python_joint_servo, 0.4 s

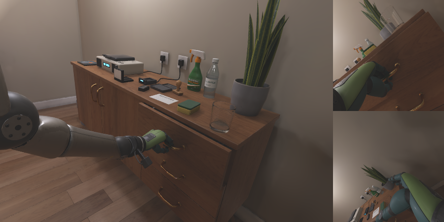R joints -3 22 0 136 48 -49 74, 464 -117 517, 30 95 -11, 95 -31 -7, 96, tips 15 -12 123, 21 106 124, 4 106 125, -13 107 122, -28 104 102. L joints 9 2 20 47 138 -26 -146, 575 318 33, 64 2 -77, -77 -3 -64, 0, tips 15 -44 122, 21 -64 126, 4 -53 125, -13 -58 122, -28 -71 110. Camera 136 -126 475, 62 67 -40, 75 -65 9
right.servo_j([-0.057, 0.379, -0.002, 2.381, 0.844, -0.850, 1.297])
right.gripper.move(0.096)
right.move_thumb(0.015, -0.012, 0.123)
right.move_index(0.021, 0.106, 0.124)
right.move_middle(0.004, 0.106, 0.125)
right.move_ring(-0.013, 0.107, 0.122)
right.move_little(-0.028, 0.104, 0.102)
left.servo_j([0.153, 0.027, 0.350, 0.822, 2.403, -0.449, -2.550])
left.gripper.move(0.000)
left.move_thumb(0.015, -0.044, 0.122)
left.move_index(0.021, -0.064, 0.126)
left.move_middle(0.004, -0.053, 0.125)
left.move_ring(-0.013, -0.058, 0.122)
left.move_little(-0.028, -0.071, 0.110)

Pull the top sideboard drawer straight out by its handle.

right.servo_j([-0.058, 0.379, -0.001, 2.383, 0.843, -0.850, 1.298])
left.servo_j([-0.067, 0.001, 0.330, 1.059, 2.425, -0.443, -2.512])
left.move_thumb(0.018, -0.067, 0.111)
left.move_index(0.020, -0.046, 0.120)
left.move_middle(0.004, -0.045, 0.121)
left.move_ring(-0.012, -0.053, 0.120)
left.move_little(-0.028, -0.069, 0.109)
